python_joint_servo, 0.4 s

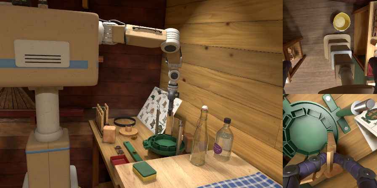R joints 89 112 -126 84 -51 4 98, 70 -673 1033, 3 -1 -100, 83 -56 4, 4, tips 0 -10 145, 0 10 146. L joints 156 -10 -146 69 -54 83 -109, 390 123 1493, 0 0 -100, 0 -100 0, 126, tips 0 75 146, 0 -74 147. Torso joints 760. Base. Camera -1060 -61 1476, 91 -34 -25, -33 -94 6
right.servo_j([1.560, 1.950, -2.204, 1.473, -0.893, 0.063, 1.715])
right.gripper.move(0.004)
right.move_thumb(0.000, -0.010, 0.145)
right.move_index(0.000, 0.010, 0.146)
left.servo_j([2.724, -0.167, -2.550, 1.206, -0.942, 1.448, -1.905])
left.gripper.move(0.126)
left.move_thumb(0.000, 0.075, 0.146)
left.move_index(0.000, -0.074, 0.147)
torso.move(0.760)
base.move(0.000, 0.000, 0.000)

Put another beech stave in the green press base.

right.servo_j([1.580, 1.918, -2.273, 1.450, -0.849, 0.067, 1.731])
right.gripper.move(0.000)
right.move_thumb(0.000, 0.008, 0.135)
right.move_index(0.000, -0.019, 0.129)
